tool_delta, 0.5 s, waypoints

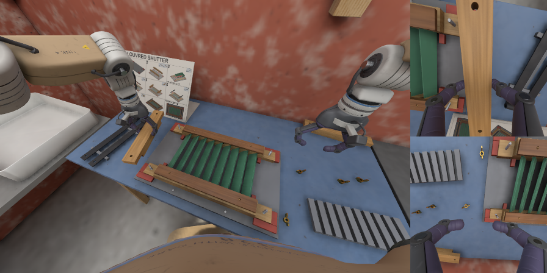R 327 340 244, 0 100 0, -94 0 33, 47, tips 0 -32 130, 0 31 130. L -247 419 381, 0 100 0, -99 0 16, 43, tips 0 29 146, 0 -30 146. Base. Camera 528, 0 76 65, 100 0 0

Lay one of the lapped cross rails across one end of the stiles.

R501502499500500500501t500500500i500500500 L501502499500500500485t500478492i500532488 B502458532
